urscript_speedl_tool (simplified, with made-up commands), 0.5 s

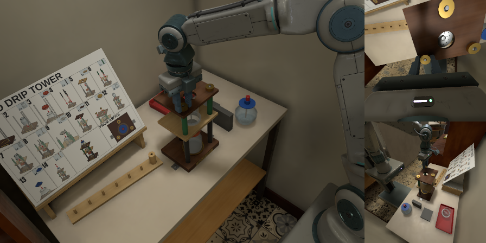R -36 557 626, 0 100 -1, 79 0 62, 26. Camera 844, -5 70 71, 100 7 0

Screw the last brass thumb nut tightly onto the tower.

speedl(in_tool([0.001, 0.001, 0.000, 0.00, 0.00, 2.07]), a=5)
rq_move(254)
